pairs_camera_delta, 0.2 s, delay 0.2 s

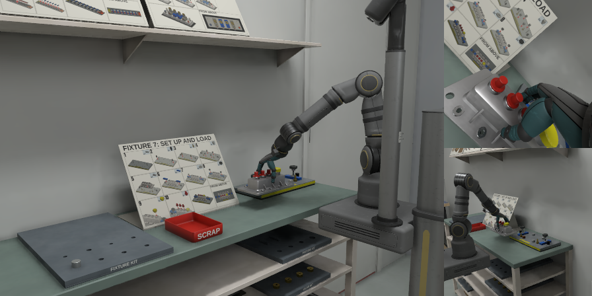R 175 121 1566, 2 99 16, -66 -11 75, 50, tips 12 10 105, 18 72 105, 4 72 106. Base. Camera 463, -1 -99 -16

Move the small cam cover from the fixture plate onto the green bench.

position x=-33 y=+22 z=-86 rotation rx=-0.3 ry=-0.1 rz=+0.2 grip=-15 thumb thumb_x=+2 thumb_y=+34 thumb_z=-9 index index_x=-1 index_y=-24 index_z=-4 middle middle_x=-1 middle_y=-14 middle_z=-3
